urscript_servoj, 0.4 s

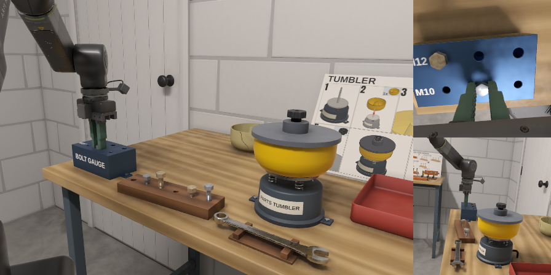R joints 14 50 73 0 57 46, 603 -199 79, 0 0 -100, -86 -51 0, 16. Torso joints 464. Base. Camera -278 -151 318, 89 -37 -25, -38 -93 1
servoj([0.2373, 0.8685, 1.2730, -0.0033, 0.9954, 0.8046])
rq_move(218)
set_torso([0.464])
set_base([0.000, 0.000, 0.0000])

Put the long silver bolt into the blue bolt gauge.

servoj([0.2387, 0.8687, 1.2714, -0.0027, 0.9978, 0.8029])
rq_move(183)
